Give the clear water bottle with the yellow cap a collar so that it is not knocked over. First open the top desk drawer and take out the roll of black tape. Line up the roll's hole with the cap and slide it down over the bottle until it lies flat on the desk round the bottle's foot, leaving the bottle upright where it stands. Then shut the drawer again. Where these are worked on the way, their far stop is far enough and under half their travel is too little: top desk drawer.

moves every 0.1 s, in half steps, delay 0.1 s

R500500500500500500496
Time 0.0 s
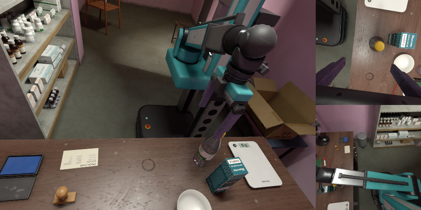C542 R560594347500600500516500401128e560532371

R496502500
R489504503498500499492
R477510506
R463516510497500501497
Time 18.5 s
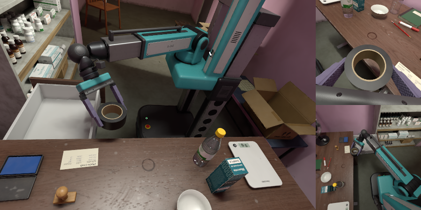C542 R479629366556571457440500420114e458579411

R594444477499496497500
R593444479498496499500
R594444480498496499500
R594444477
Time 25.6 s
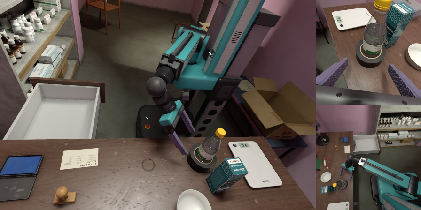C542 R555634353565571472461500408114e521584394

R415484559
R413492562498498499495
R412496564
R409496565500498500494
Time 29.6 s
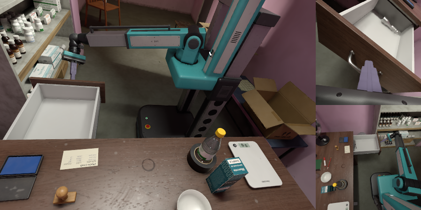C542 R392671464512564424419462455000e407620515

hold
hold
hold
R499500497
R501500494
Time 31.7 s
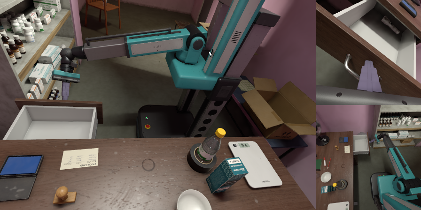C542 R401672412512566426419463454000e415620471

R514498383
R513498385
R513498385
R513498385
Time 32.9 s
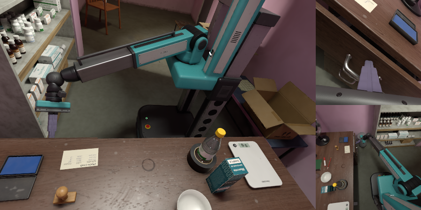C542 R410672353513565425420463454000e422620418

R499498450
R499498454
R499498459
R497498462
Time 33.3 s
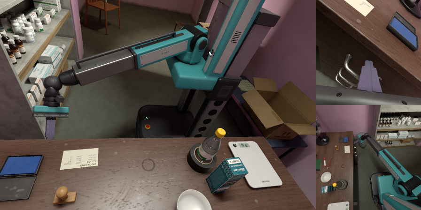C542 R411672348513565425420463454000e423621413

R497498467
R497498471
R495498475
R496498478
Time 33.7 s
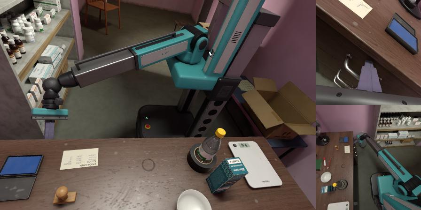C542 R412672345513565425420463454000e423621410

R496498478
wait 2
R494496486497502501540
R492492498497502501540
R490484519497502501540
R488478548497502501540
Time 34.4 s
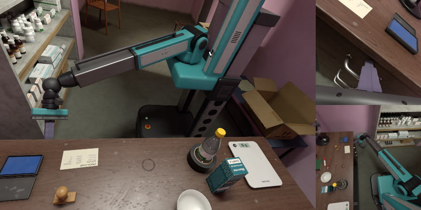C542 R411672345513565425420462454000e423620410

R487476572498502499540
R486474583498500499540
R488476578500500500540
R491480563500500500540
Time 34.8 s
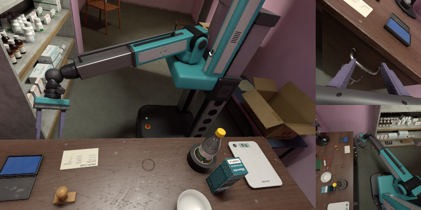C542 R408666359512564424419462455080e421616423

R494486542500500500528
R495492527
R498496512
hold
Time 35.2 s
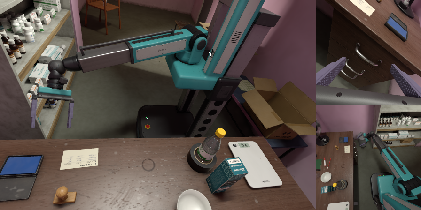C542 R407663369512564424419462455128e421613432

hold
hold
hold
hold
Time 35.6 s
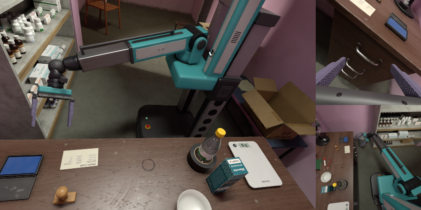C542 R407663369512564424419462455128e421613433

hold
hold
hold
hold
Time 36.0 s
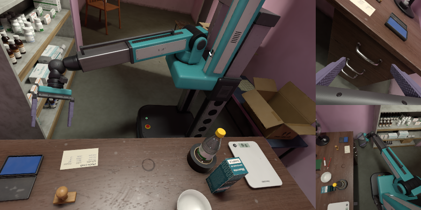C542 R407663369512564424419462455128e421613433

done
